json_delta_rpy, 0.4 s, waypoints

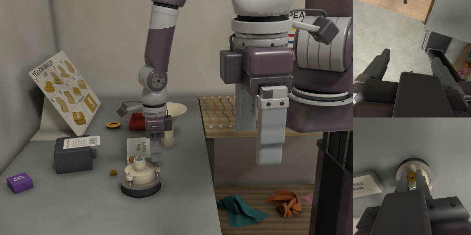R 400 -51 922, 1 0 -100, 3 100 0, 20. L 277 461 1195, -1 0 -100, 0 -100 0, 94. Base. Camera 416 905 1399, -7 -93 -36, -100 9 -3

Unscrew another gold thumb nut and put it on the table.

{"right": {"position": {"x": 53.8, "y": -11.8, "z": 14.2}, "rotation": {"roll": 0.2, "pitch": 0.2, "yaw": -49.8}, "grip": 0.16}, "left": {"position": {"x": -0.4, "y": -0.5, "z": 0.3}, "rotation": {"roll": 0.1, "pitch": -0.4, "yaw": 0.0}}}
